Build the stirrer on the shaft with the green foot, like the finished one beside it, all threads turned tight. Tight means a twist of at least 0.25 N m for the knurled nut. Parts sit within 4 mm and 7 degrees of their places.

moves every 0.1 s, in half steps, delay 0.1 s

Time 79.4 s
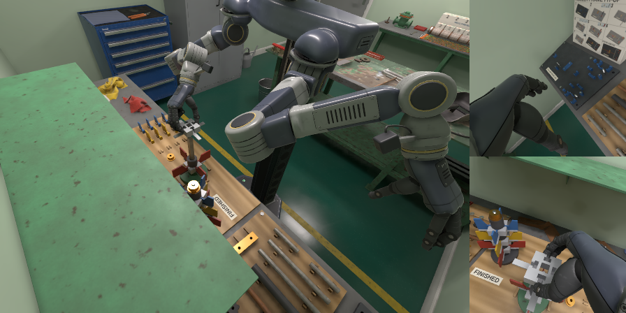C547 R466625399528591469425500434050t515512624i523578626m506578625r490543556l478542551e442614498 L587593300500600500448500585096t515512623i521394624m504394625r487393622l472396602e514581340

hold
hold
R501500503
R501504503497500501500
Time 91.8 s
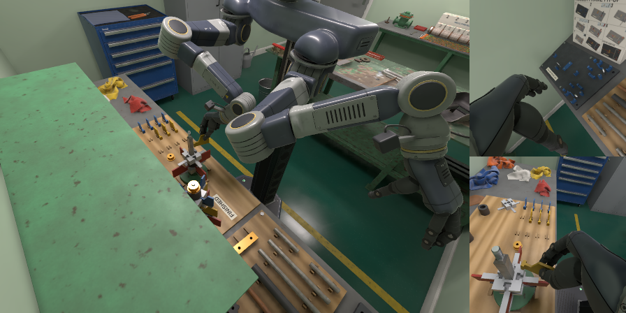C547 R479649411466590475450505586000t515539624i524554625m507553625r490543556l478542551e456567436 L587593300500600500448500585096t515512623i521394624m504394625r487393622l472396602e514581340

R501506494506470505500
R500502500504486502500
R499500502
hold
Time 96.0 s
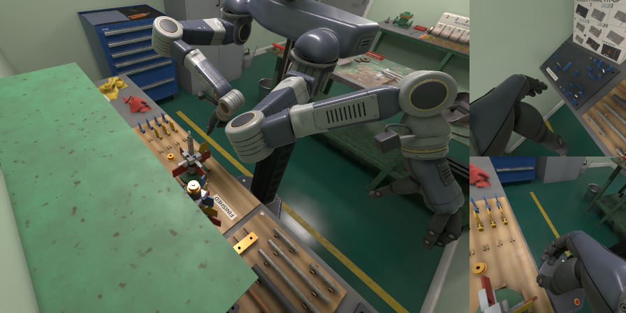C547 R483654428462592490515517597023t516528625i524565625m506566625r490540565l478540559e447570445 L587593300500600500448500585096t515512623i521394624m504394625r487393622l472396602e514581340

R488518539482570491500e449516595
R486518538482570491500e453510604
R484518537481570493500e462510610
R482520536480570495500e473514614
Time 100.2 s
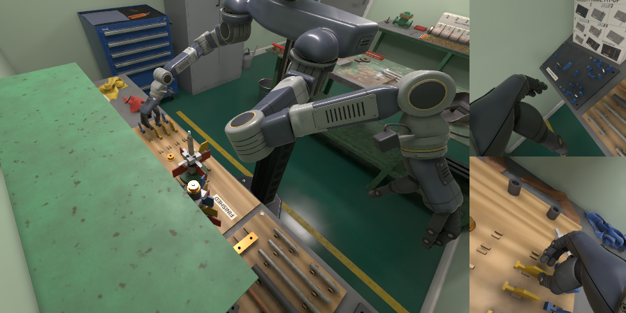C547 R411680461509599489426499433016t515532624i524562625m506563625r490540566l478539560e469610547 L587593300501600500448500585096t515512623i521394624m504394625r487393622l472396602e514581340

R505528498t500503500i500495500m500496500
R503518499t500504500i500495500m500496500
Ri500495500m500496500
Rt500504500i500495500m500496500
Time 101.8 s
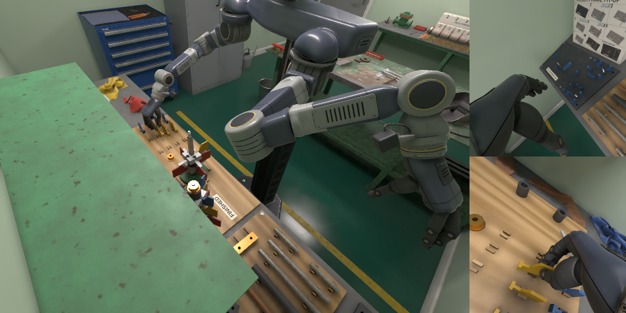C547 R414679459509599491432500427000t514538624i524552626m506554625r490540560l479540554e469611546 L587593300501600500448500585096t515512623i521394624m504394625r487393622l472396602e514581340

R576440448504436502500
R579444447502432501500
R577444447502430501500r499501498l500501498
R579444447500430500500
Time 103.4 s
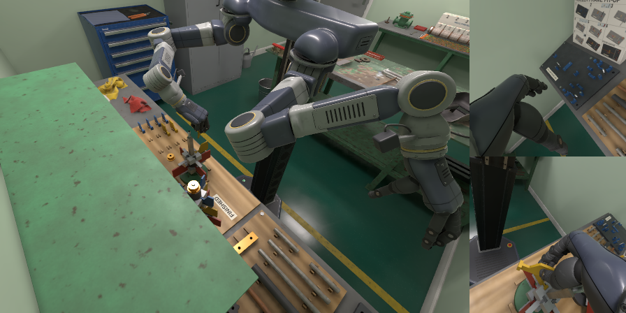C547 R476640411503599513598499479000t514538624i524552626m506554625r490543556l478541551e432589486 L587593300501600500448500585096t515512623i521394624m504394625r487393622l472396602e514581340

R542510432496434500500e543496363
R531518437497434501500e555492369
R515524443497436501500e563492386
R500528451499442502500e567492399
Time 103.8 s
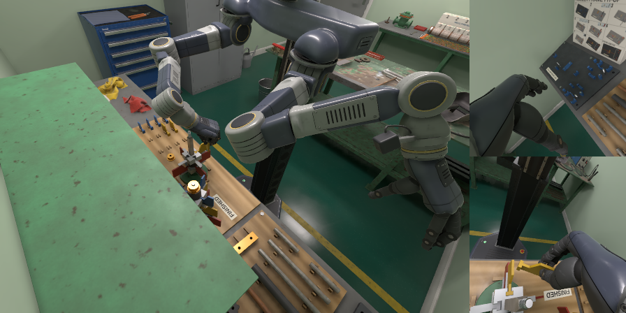C547 R484643396498599511596499529000t514538624i524552626m506554625r490543556l478541551e441588456 L587593300501600500448500585096t515512623i521394624m504394625r487393622l472396602e514581340

R483530463501446503500e567492417
R471528473501452503500
R469522485500466504500
R477514493500480504500
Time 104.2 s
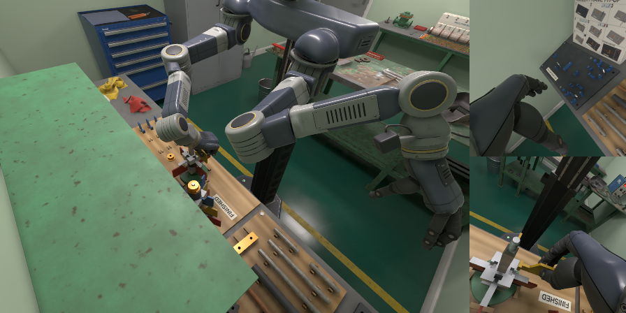C547 R480649388493599510578499562000t514538624i524552626m506554625r490543556l478541551e455586438 L587593300500600500448500585096t515512623i521394624m504394625r487393622l472396602e514581340

hold
R496500503499498502500t503515495m500493496
hold
hold
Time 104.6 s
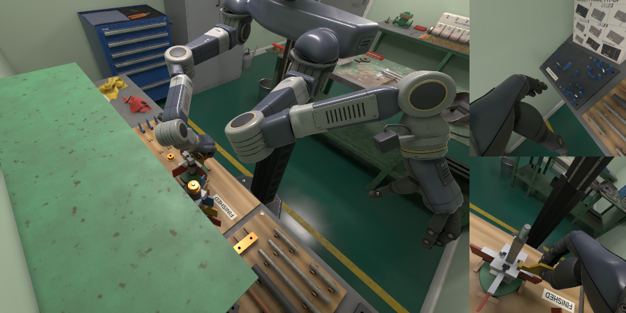C547 R477650387491599510574500567000t515538624i524552626m507554625r490543556l478541551e459586435 L587593300500600500448500585096t515512623i521394624m504394625r487393622l472396602e514581340

hold
hold
R502498505
R501498507
hold
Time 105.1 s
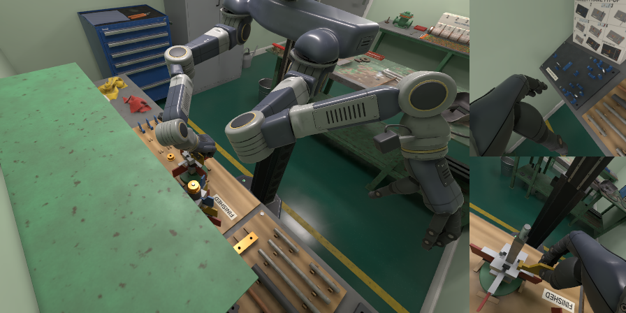C547 R477650387490599510574501567000t515538624i524552626m507554625r490543556l478541551e459586435 L587593300500600500448500585096t515512623i521394624m504394625r487393622l472396602e514581340

hold
hold
R503498504510510498500
R503500504518518495500
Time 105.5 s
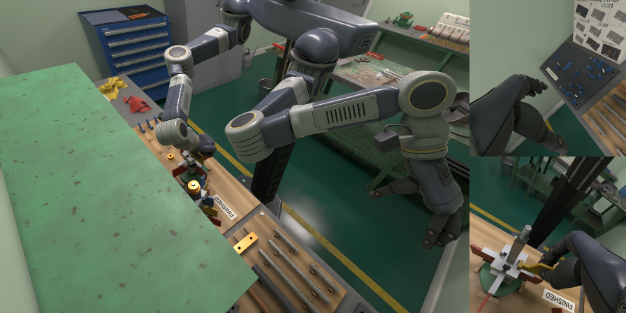C547 R477650387491599511575500566000t515538624i524552626m507554625r490543556l478541551e458586435 L587593300500600500448500585096t515512623i521394624m504394625r487393622l472396602e514581340

R503504504512514497500
R502506505
R500508504
R500512504
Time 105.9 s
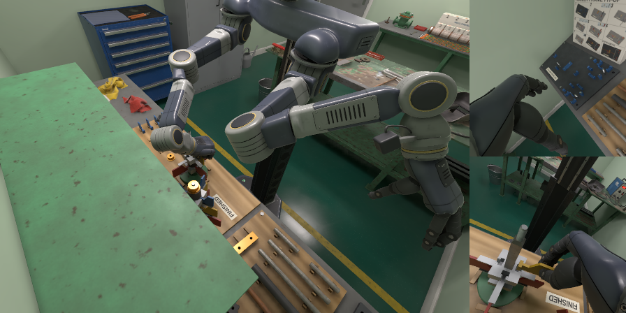C547 R478652387494598519580494560000t515538624i524552626m507554625r490543556l478541551e462588433 L587593300500600500448500585096t515512623i521394624m504394625r487393622l472396602e514581340

R500514504
R503516504
R503516504
R501514503
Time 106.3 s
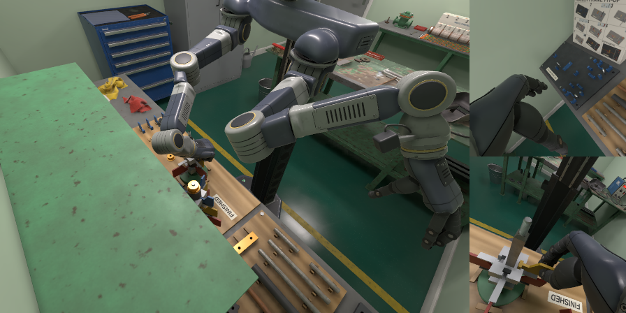C547 R478655388493598519580494560000t515538624i524552626m507554625r490543556l478541551e463590432 L587593300500600500448500585096t515512623i521394624m504394625r487393622l472396602e514581340

R501508503
R500506504
hold
hold
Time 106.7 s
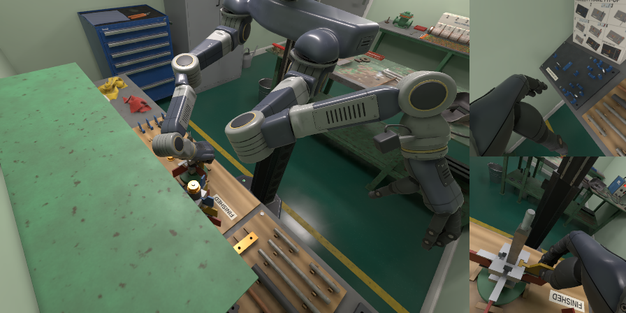C547 R477657387494598519580494560000t515538624i524552626m507554625r490543556l478541551e465591432 L587593300500600500448500585096t515512623i521394624m504394625r487393622l472396602e514581340

R503498504
hold
Rt502511497i498494498m499495498
Rt501504499i499498499m500498499
R503496504t500499500i500501500m500501500
R503492504t500498500i500502500m500502500
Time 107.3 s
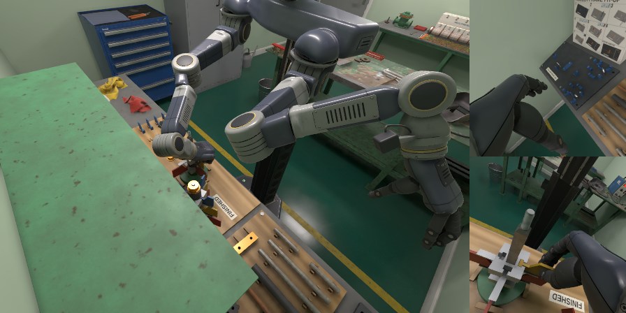C547 R478657387493598519580494560001t515538625i524553626m507554625r490543556l478541551e465591432 L587593300500600500448500585096t515512623i521394624m504394625r487393622l472396602e514581340

R501484503t500497500i500503500m500503500
R502470501500502500500t500496500i500504500m500504500
R505460503498506499500t500491500i500514500m500510500r500498504l500500503
R511466519497512501500t500493500i500511500m500508500r500499503l500499503e457484528
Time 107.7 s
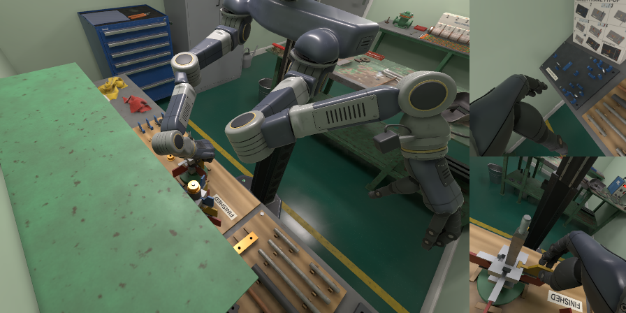C547 R478654387493598519580494559008t515534625i524556626m507558625r490543556l478541551e464590432 L587593300500600500448500585096t515512623i521394624m504394625r487393622l472396602e514581340

R516478537498520504500i500507499r500498507l501498506e440492549
R519486552496528503500i500501499r500499504l500499503e431502569
R519490561496534503500r500500504l500500503
R518494567496540505500m499500500r500500502l500500502
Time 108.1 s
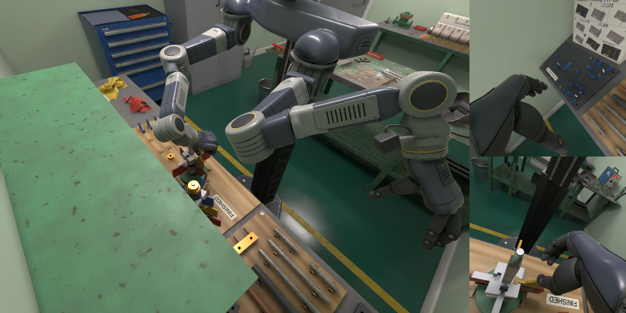C547 R481649393494598518588497548023t515528625i524566625m507566625r490541562l478540556e451588442 L587593300500600500448500585096t515512623i521394624m504394625r487393622l472396602e514581340

R519496570494544504500r500500502
R517500575492548503500r500500502
R513504578491550505500r500500502l501500501e457516624
R506510579491554505500r500499501e469512632
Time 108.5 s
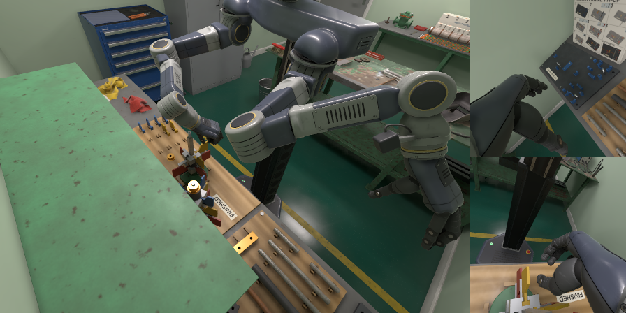C547 R484648405496599515598501522024t515527625i524566625m506566625r490541564l478540558e438592464 L587593300500600500448500585096t515512623i521394624m504394625r487393622l472396602e514581340

R500514578489556504500r500499501e481514642
R490520575487558505500l500499501e499522651
R481524571486560506500e516520653
R471528564486562506500e533514650
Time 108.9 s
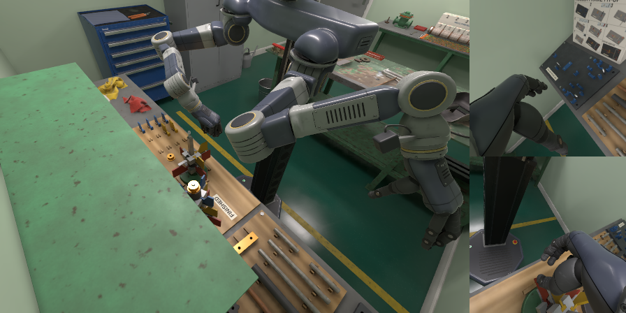C547 R483652423497600507597505475024t515527625i524566625m506566625r490540566l479539559e433595495 L587593300500600500448500585096t515512623i521394624m504394625r487393622l472396602e514581340

R464532560485562508500e550510644
R457534557487562509500
R449534553490564511500
R442534550493566510500
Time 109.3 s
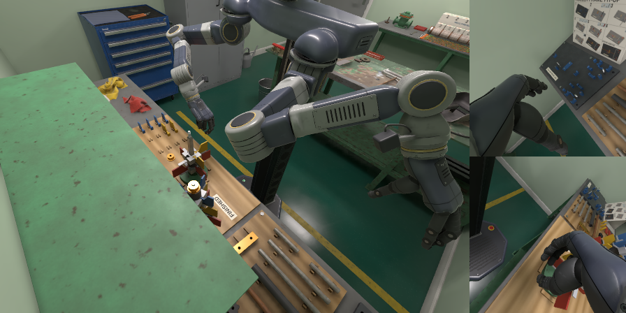C547 R475658435493600498574504433024t515527625i524566625m506566625r490540566l479539560e443598527 L587593300500600500448500585096t515512623i521394624m504394625r487393622l472396602e514581340

R437534547496568507500
R431532544501570503500
R427530544505570498500
R423526543505570494500
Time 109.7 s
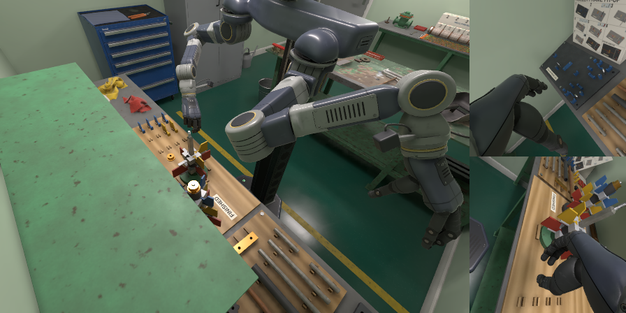C547 R461666445487599501531505405024t515527625i524566625m506566625r490540566l479539560e460602545 L587593300500600500448500585096t515512623i521394624m504394625r487393622l472396602e514581340

R422522542505568489500
R418520545502568483500
R416518548497568479500
R416516553492564476500
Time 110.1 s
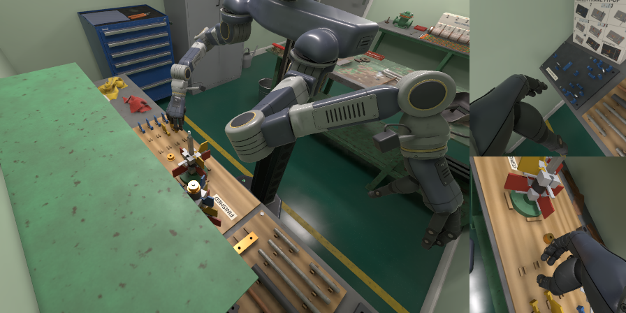C547 R444671454499600508481508402024t515527625i524566625m506566625r490540566l479539560e470607550 L587593300501600500448500585096t515512623i521394624m504394625r487393622l472396602e514581340

R415514554483562476500
R418514558477556480500
R425514557474550485500
R445510544478536491500
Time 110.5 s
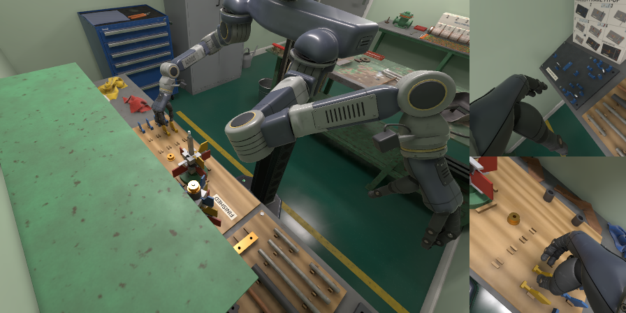C547 R426675465518598493440505420024t515527625i524566625m506566625r490540566l479539560e479612551 L587593300501600500448500585096t515512623i521394624m504394625r487393622l472396602e514581340

R468508529485522495500
R487502514492510498500e507504499
R497500505
hold
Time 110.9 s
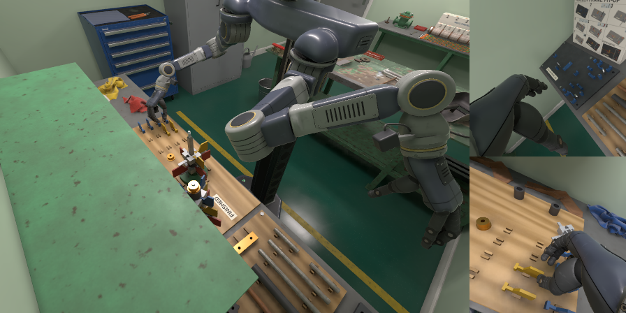C547 R417676471521595477425500433024t515527625i524566625m506566625r490540566l479539560e484615551 L587593300501600500448500585096t515512623i521394624m504394625r487393622l472396602e514581340

hold
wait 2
R503500499
R504500497
hold
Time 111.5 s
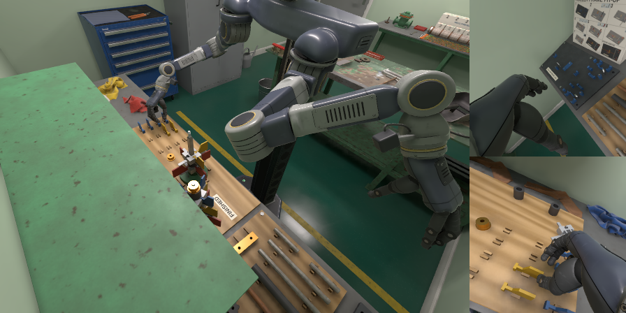C547 R417676471521595477426500433024t515527625i524566625m506566625r490540566l479539560e484615551 L587593300501600500448500585096t515512623i521394624m504394625r487393622l472396602e514581340

hold
hold
R504512497t500506500i500495500m500495500
R506528492
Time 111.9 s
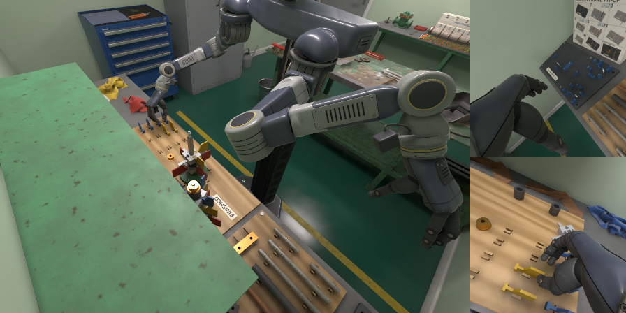C547 R418677471521595477426500433023t515527625i524566625m506566625r490540566l479539560e484615551 L587593300501600500448500585096t515512623i521394624m504394625r487393622l472396602e514581340

R509536491t500506500i500495500m500495500
R509534491t500506500i500495500m500495500
R507526495t500506500i500495500m500495500
R506518496t500506500i500495500m500495500
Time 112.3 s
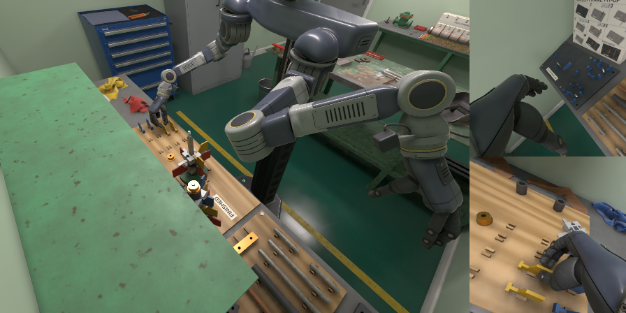C547 R419684468521595477426500433009t515535625i524559625m506559625r490540566l479539560e484618549 L587593300501600500448500585096t515512623i521394624m504394625r487393622l472396602e514581340

Rt500506500i500495500m500495500
R502502501t500502499i500495500m500495500
Rt500505498i499499499m500499499
Rt501511497i499497499m500497498r500500499l500501499
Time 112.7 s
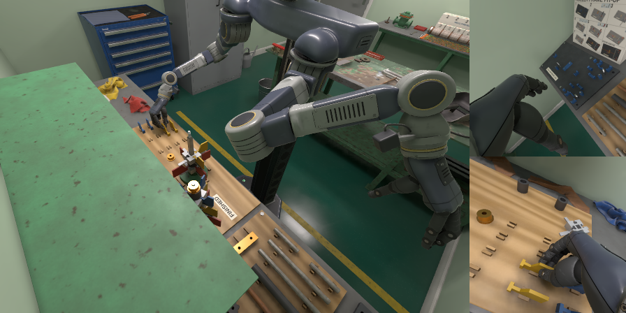C547 R419686468521595477426500433002t515537625i524555626m506555626r490540566l479539560e485620548 L587593300500600500448500585096t515512623i521394624m504394625r487393622l472396602e514581340

Rt501516495i498496498m500495497r500500497l501500497
Rt501517494i498493497m500493496l501500497
Ri498492497r500500497l501501497
Rr500500497l501501497
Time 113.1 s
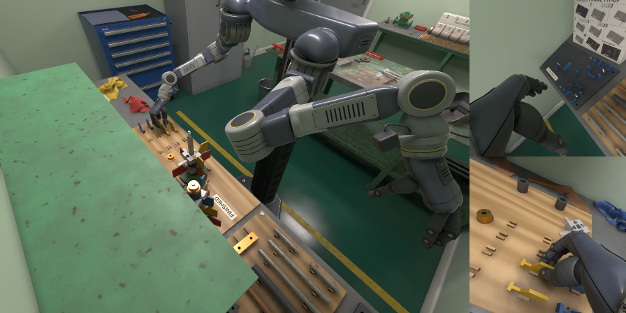C547 R420686468521595477426500433000t515540625i523556626m507555625r490540564l479539557e485620548 L587593300501600500448500585096t515512623i521394624m504394625r487393622l472396602e514581340

R502494501r500500497
R500486500r500500497l500500498
R500468491500496500500
R503448475500488500500r500501497l500500498e470476507
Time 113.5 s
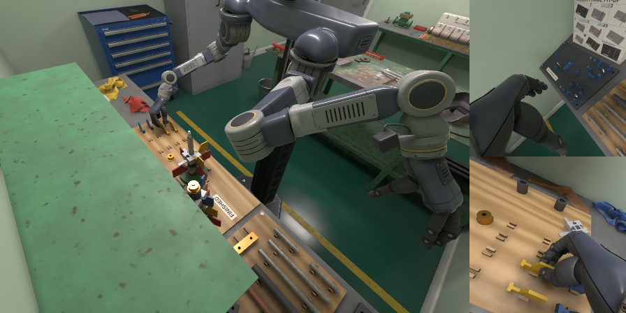C547 R419684468521595477426500433000t515540625i523556626m507555625r490540560l479540554e485619548 L587593300501600500448500585096t515512623i521394624m504394625r487393622l472396602e514581340

R508434442502474501500e439470497
R513428410502460501500e410470478
R516428394500452500500r499501498l500501499e398472459
R520434392500450500500e397472443
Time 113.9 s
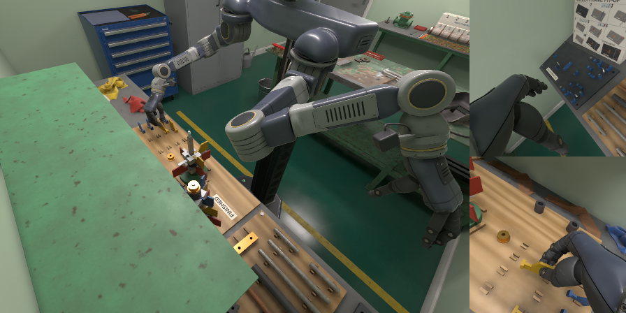C547 R421670454525595483443500418000t515540625i523556626m507555625r490541558l479540552e472614547 L587593301501600500448500585096t515512623i521394624m504394625r487393622l472396602e514581340

R524438392498450499500e401474429
R529442392496448498500r500502499l500501499e407476417
R535446392496446498500e415478405
R542452391498446499500e424476392
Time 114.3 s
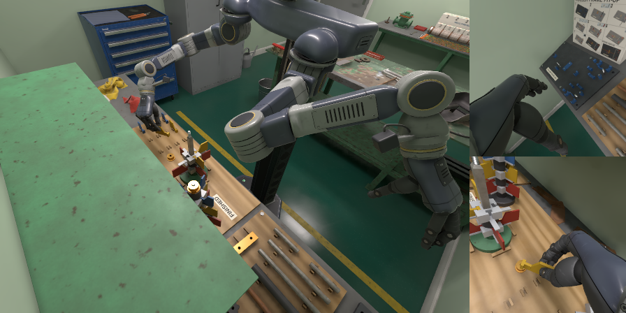C547 R427657430531595494479500402000t515540625i523556626m507555625r490542556l478541551e451608532 L587593300501600500448500585096t515512623i521394624m504394625r487393622l472396602e514581340

R546458391499444502500e434474381
R552464394498442504500e445472371
R559472398500438504500e461474365
R565480405499438506500e476476362
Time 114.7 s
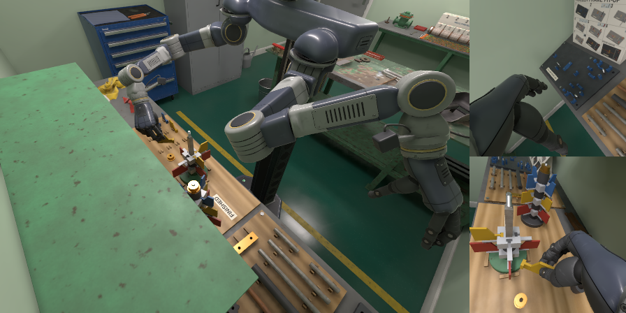C547 R436650410530595505516500401000t515540625i523556626m507555625r490543556l478542551e437602507 L587593300501600500448500585096t515512623i521394624m504394625r487393622l472396602e514581340

R569496414498440504500e495486364
R569508427500444500500e511492372
R555512451500458496500e516496403
R536512476500474496500
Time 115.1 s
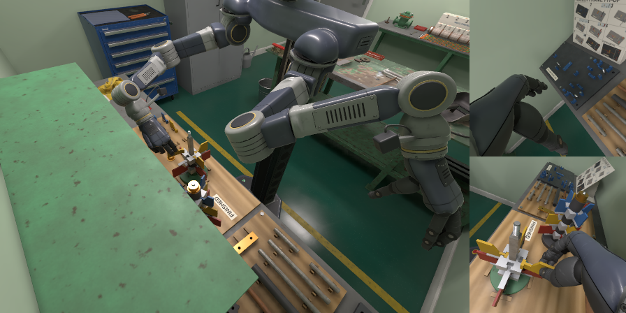C547 R452649390523596519561501421000t515541625i523556626m507555625r490543556l478542551e436598478 L587593300501600500448500585096t515512623i521394624m504394625r487393622l472396602e514581340

R517508493
hold
R502498505500500500500
hold
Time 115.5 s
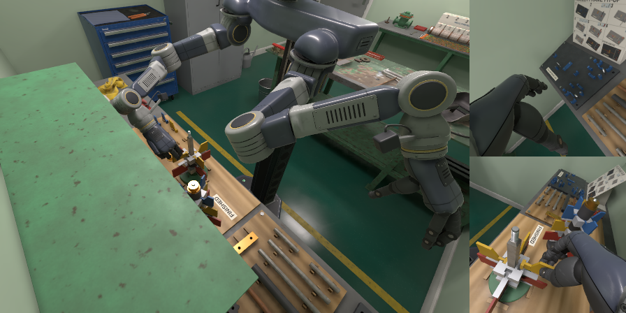C547 R455650388523595520567500426000t515541625i523556626m507555625r490543556l478542551e438598470 L587593300500600500448500585096t515512623i521394624m504394625r487393622l472396602e514581340

hold
R501500503498494490500
R499502506497490483500
R499504506497494488500
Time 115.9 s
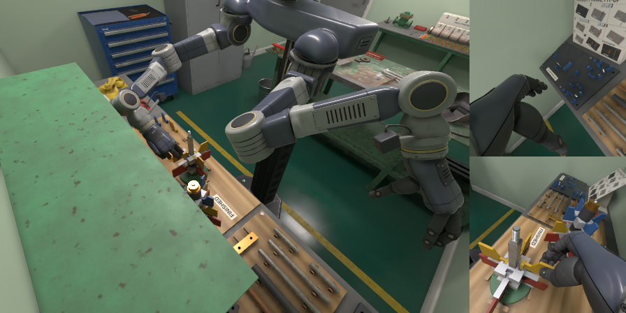C547 R455650388527594521569496428000t515541625i523556626m507555625r490543556l478542551e438599469 L587593300500600500448500585096t515512623i521394624m504394625r487393622l472396602e514581340

R502506505
R503510504
R501512503
R501514503
